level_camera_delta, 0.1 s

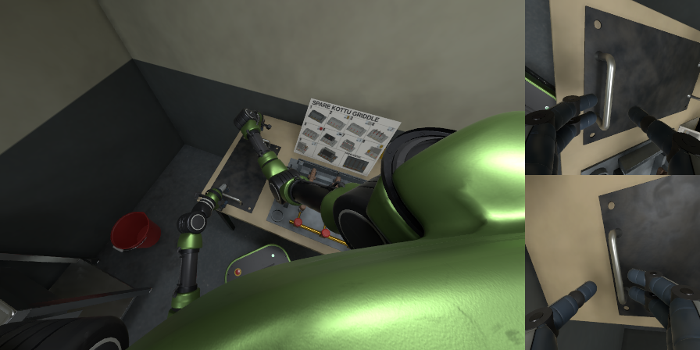R -15 741 672, 13 97 21, -43 25 -87, 36, tips 0 -27 146, 12 26 146, -12 26 147. L -170 750 300, 19 87 46, 32 -50 80, 36, tips 0 27 145, 12 -26 147, -12 -26 147. Base. Camera 845, 0 88 48, 100 0 0

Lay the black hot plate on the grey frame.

R498506501502492502501t500500500i500500500m500500500 L500500500500500500499t500500501i500500500m500500500 B500500500
